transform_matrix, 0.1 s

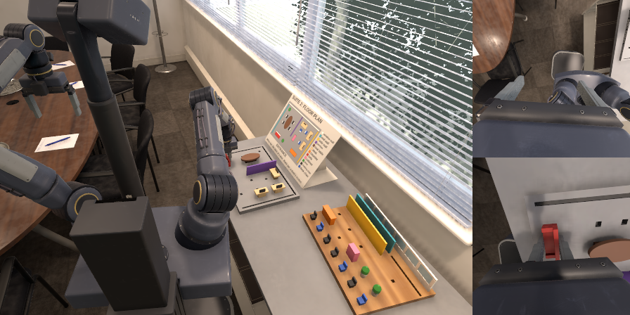R 584 -245 37, 0 0 -100, 24 -97 0, 27. L 277 271 513, 0 0 -100, 0 -100 0, 110. Base. Camera -568 -225 958, 79 -5 -62, -8 -100 -2
right matrix: 0.970 0.242 0.001 0.584 0.242 -0.970 -0.001 -0.245 0.000 0.002 -1.000 0.037; gripper: 0.027
left matrix: 1.000 0.000 -0.002 0.277 0.000 -1.000 0.001 0.271 -0.002 -0.001 -1.000 0.513; gripper: 0.110
base: 0.000 0.000 0.000

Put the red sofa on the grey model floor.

right matrix: 0.971 0.241 0.000 0.583 0.241 -0.971 -0.002 -0.246 0.000 0.002 -1.000 0.037; gripper: 0.038
left matrix: 1.000 0.000 -0.001 0.277 0.000 -1.000 0.001 0.271 -0.001 -0.001 -1.000 0.513
